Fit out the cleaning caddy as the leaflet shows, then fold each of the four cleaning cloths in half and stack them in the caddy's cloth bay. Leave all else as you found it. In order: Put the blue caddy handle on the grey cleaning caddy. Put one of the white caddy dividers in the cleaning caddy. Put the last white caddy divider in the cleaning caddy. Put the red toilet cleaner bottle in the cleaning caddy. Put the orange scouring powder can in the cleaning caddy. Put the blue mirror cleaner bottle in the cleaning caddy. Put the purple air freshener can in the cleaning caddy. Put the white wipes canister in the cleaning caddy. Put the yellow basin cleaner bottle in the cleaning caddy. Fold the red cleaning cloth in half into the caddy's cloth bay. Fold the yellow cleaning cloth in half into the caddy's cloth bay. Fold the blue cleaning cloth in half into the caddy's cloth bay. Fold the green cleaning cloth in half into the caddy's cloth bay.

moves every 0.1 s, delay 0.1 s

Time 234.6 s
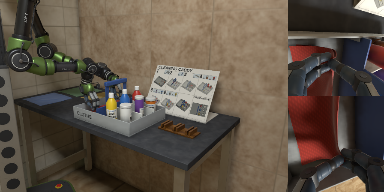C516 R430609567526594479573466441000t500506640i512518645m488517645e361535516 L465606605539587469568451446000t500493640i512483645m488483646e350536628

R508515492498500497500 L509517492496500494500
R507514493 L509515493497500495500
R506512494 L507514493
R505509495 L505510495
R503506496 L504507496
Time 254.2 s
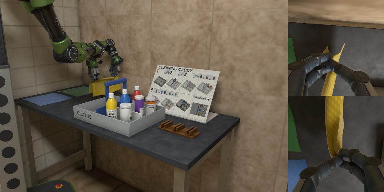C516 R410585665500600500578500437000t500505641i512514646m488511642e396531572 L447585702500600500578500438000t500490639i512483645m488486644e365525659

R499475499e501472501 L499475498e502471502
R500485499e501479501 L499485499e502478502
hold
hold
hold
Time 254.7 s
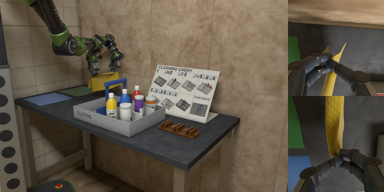C516 R410578665500600500578500437000t500505641i512514646m488511642e396524572 L446579702500600500578500437000t500490639i512483645m488486644e365518659

hold
R499499498
hold
hold
hold
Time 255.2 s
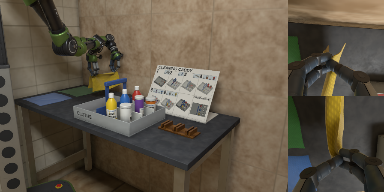C516 R410578665500600500578500437000t500505641i512514646m488511642e396524572 L446579702500600500578500437000t500490639i512483645m488486644e365518659

hold
hold
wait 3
R497499493 L498499493
R495500486 L495499486
R492501477 L492501476
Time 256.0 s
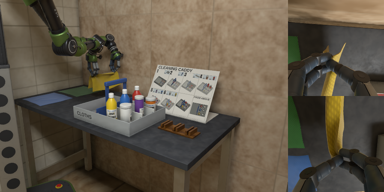C516 R410578664500600500578500437000t500505641i512514646m488511642e395525571 L446579701500600500578500438000t500490639i512483645m488486644e364519658

R489502469 L489501469
R488502465 L488501465
R487502463 L487501464
R487502464 L487502464
R487502464 L487503464
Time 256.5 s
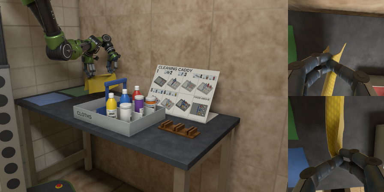C516 R406579652500600500578500437000t500505641i512514646m488511642e392529561 L442580689500600500578500438000t500490639i512483645m488486644e358524651

R487503465 L487503464
R487503464 L487502464
R487503464 L487502464
R487502464 L487502464
R487502464 L487502465
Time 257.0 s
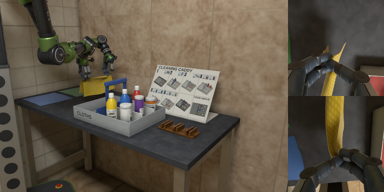C516 R401581638500600500578500438000t500505641i512514646m488511642e387533546 L437581675500600500578500438000t500490639i512483645m488486644e350529642

R487503464 L487502465
R487503464 L487502465
R487503465 L487503464
R488503465 L489503464
R490504464 L490504464
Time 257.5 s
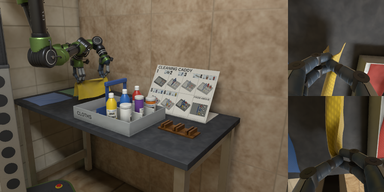C516 R395582622500600500578500437000t500505641i512514646m488511642e381534529 L431582658500600500578500438000t500490639i512483645m488487644e339532634

R493506463 L493505464
R496507463 L495506463
R498507463 L498506463
R499508463 L500508464
R501508464 L502508464
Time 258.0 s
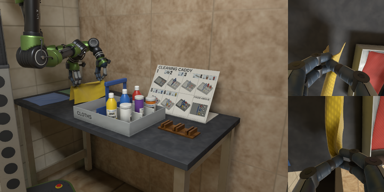C516 R394585607500600500578500437000t500505641i512514646m488511642e375532515 L430585643500600500578501438000t500490639i512483645m488487644e334533630

R503508464 L504508464
R509508466 L508508466
R514508468 L513508468
R520507471 L520507472
R523507474 L524506474
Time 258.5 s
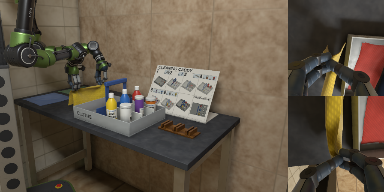C516 R398588593500600500578500438000t500505641i512514646m488511642e367529508 L434589630499600500578501437000t500490639i512483645m488487644e335533628

R526507476 L527506476
R526508477 L527507477
R526509478 L527508478499500499500
R525511478499500499500 L526510478499500498500
R524515479498500498500 L524514478499500497500
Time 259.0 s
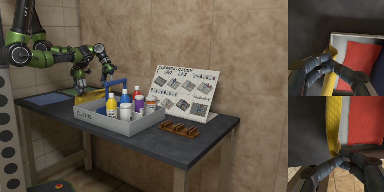C516 R409592583500600500578501437000t500505641i512514646m488511642e361529513 L446592620500600500578500437000t500490639i512483645m488487644e346531628

R523517480 L523516479498500497500
R521517482497500497500 L522516481498500497500
R519516484497500497500 L521515483497500497500
R516515486497500497500 L518514485497500496500
R514513488498500497500 L515512487497500496500
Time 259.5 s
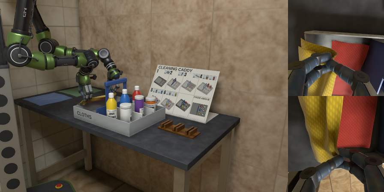C516 R419599576503600497578496437000t500505641i512514646m488511642e361530518 L456599612503600497578495438000t500490639i512483645m488487644e355529626

R511511490498500497500 L512510489497500496500
R508509491498500497500 L510508491
R506507493 L507506493498500497500
R504505495 L505504495
R503502497499500499500 L503502497
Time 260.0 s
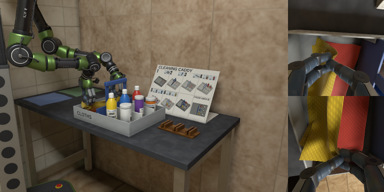C516 R423603573506600495578493438000t500505641i512514646m488511642e361530519 L460602609507600494578491438000t500490639i512483645m488487644e358527626

hold
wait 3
R498500500
hold
L498499501
hold
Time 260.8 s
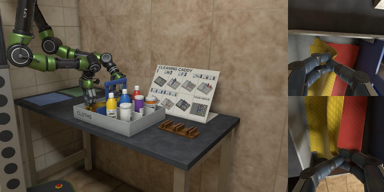C516 R423603572506600494578492438000t500505641i512514646m488511642e361531520 L461603608508599494578490438000t500490639i512483645m488487644e359527625

hold
L499500501
hold
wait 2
R501502499500500498500 L500501499500500499500
R503504497499500497500 L501504497499500498500
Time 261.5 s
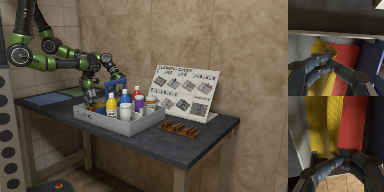C516 R423603572506600494578492438000t500505641i512514646m488511642e361531520 L461603608508599494578490438000t500490639i512483645m488487644e359527626

R505508495497500495500 L502507495498500497500
R508511494495500493500 L504510493497500496500
R509513493494500492500 L505512492497500496500
R510514493493500492500 L505513492496500496500
R510514492493500492500 L505513492496500495500
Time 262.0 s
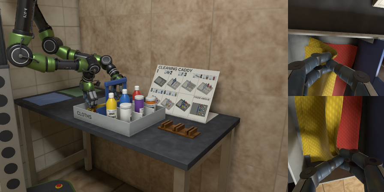C516 R426607570513599490577483438000t500506641i512514646m488511642e361530519 L462606606512599491577485438000t500490639i512483645m488487644e360527625

R511514493494500492500 L504513493496500495500
R510513493495500492500 L504511494497500496500
R509511494495500493500i500479491 L503510495497500496500
R506508496496500495500 L502507496
R504506497497500496500t500516489i500479491m500491497 L501505498
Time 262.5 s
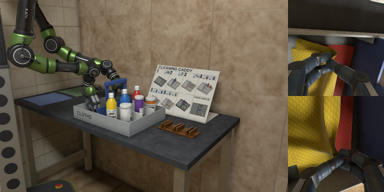C516 R431613567524595482574470440000t500506640i512514646m488511643e363531519 L465611603517598486576478439000t500490639i512483645m488487644e363525625

Rt500514491 L500502499499500499500
hold
Rm500490496 L499500500
Rm500489496
Rt500514490
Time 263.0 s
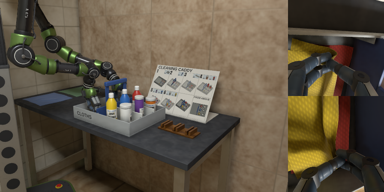C516 R432614566527594479573466441000t500509640i512508644m488512643e363531519 L465613603519597485576476439000t500490639i512483645m488487644e364525625

hold
Rt500508494i500488494m500492497 Lt500493494i500514494m500512495
Rt500490502i500499499m500500501 Lt500511502i500506498m500503499
Rt500479505i500510502m500508503 Lt500523505i500498501m500494502
Rt500475505i500513502m500510503 Lt500528506i500494502m500491502
Ri500512502 Lt500523505
Rt500485502 Lt500514502m500495501
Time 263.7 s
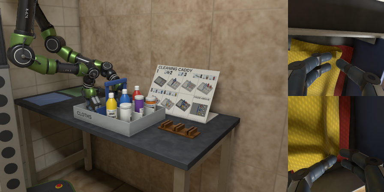C516 R432614566527594479573466441012t500488644i512517646m488518646e363531519 L465613603519597485576476439013t500513644i512482646m488482646e364525625

Rt500492501
hold
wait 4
R498500501
R498500502
hold
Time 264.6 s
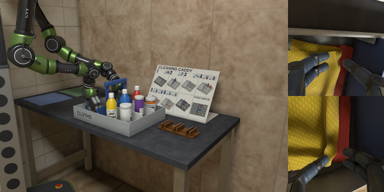C516 R432614566527594479573466441026t500478646i512521647m488521646e363531519 L465613603519597485576476439026t500522645i512479647m488479646e364525625

R499499501
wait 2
R499493499 L498493500
R499486499 L498486501
R498476500 L497476502
R497469502500500501500 L496469504
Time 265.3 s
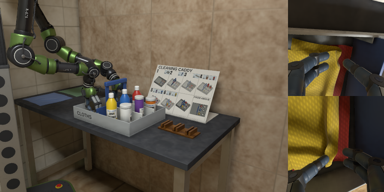C516 R432613566527594479573466441026t500478646i512521647m488521646e363531519 L465611603519597485576476439026t500522645i512479647m488479646e363526625

R496465504501500502500 L495465507
R494464507502500503500 L494464510
R491465510503500504500 L491466513501500501500
R489467514503500505500 L489467515502500502500
R487469517504500506500 L487469517502500503500
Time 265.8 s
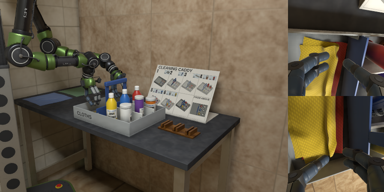C516 R430598569524595482574470440026t500478646i512521647m488521646e361530517 L463597606519597485576476439026t500522645i512479647m488479646e354529626

R486470518504500506500 L486470518502500503500
R486473517505500506500 L486473518502500503500
R488477515504500505500 L488477516502500503500
R490483512503500504500 L490482512502500503500
R493487509502500503500 L493487508
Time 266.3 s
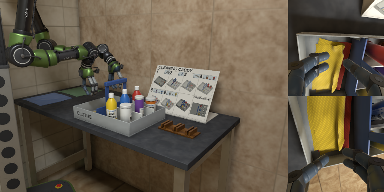C516 R425587575516598487576479439026t500478646i512521647m488521646e363530517 L458586613515598488576480439026t500522645i512479647m488479646e350530628

R495492505 L496492505
R498496502501500501500
hold
R499499500
hold
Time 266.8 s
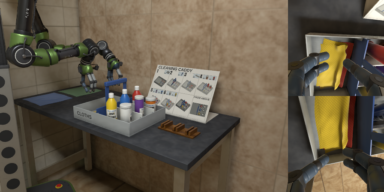C516 R424584578514598489577482438026t500478646i512521647m488521646e364531517 L457583615513598489577482438026t500522645i512479647m488479646e349530628

hold
B497503501
B490510504
B480521508
B469531511
B461538514
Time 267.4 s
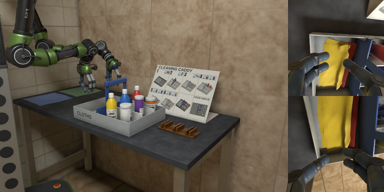C516 R418585580513599489578483440026t500478646i512521647m488521646e355531520 L450584618513599489578483439026t500522645i512479647m488479646e338531631

B457542516
L496498500 B457543516
B459540515
B466534513
B475525510
